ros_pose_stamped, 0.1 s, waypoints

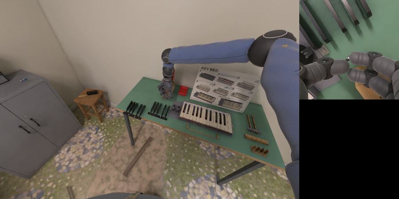R 839 9 74, 5 -2 -100, 74 67 2, 0, tips 0 -11 158, 15 10 160, -15 8 160. Base. Camera 132 5 704, 71 14 -69, 19 -98 -1
pose: {position: {x: 0.8392, y: 0.0095, z: 0.0739}, orientation: {x: 0.407, y: 0.913, z: 0.000, w: 0.026}}
gripper: {position: 0.0000}
thumb: {thumb_x: 0.0000, thumb_y: -0.0112, thumb_z: 0.1583}
index: {index_x: 0.0152, index_y: 0.0097, index_z: 0.1598}
middle: {middle_x: -0.0152, middle_y: 0.0085, middle_z: 0.1597}
base: {forward: 0.0000, left: 0.0000, turn_left: 0.000}

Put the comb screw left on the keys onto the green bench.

pose: {position: {x: 0.8531, y: 0.0560, z: 0.0695}, orientation: {x: 0.430, y: 0.902, z: 0.002, w: 0.029}}
thumb: {thumb_x: 0.0000, thumb_y: -0.0095, thumb_z: 0.1573}
index: {index_x: 0.0152, index_y: 0.0088, index_z: 0.1588}
middle: {middle_x: -0.0152, middle_y: 0.0093, middle_z: 0.1594}
base: {forward: 0.0000, left: 0.0004, turn_left: 0.000}
